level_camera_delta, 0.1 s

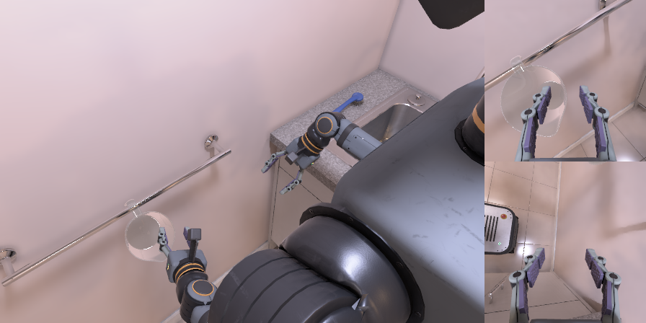R 91 775 620, -56 82 -10, -63 -34 70, 70. L -171 753 428, -37 37 85, 90 36 24, 50. Camera 826, -1 75 66, 100 1 0

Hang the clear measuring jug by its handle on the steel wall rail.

R500500500 L520473472500500500500
